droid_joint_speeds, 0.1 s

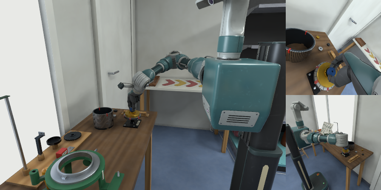R joints 102 65 -115 127 -127 97 -56, 455 -292 102, 2 -3 -100, 50 -86 4, 22, tips 15 28 124, 24 64 125, 7 65 125, -9 41 58, -21 41 52. Torso joints 647. Base. Camera 237 613 469, 16 -94 -29, -99 -17 0

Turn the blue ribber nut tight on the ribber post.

[0.02, -0.58, -0.10, -0.78, 1.21, 0.47, 1.70, 0.93, 0.000, 0.000, 0.000, 0.000, 0.000, 0.000, 0.000, 0.000, 0.000, 0.000, 0.000, 0.000, 0.000, 0.000, 0.000, 0.020, 0.000, 0.000, 0.00]
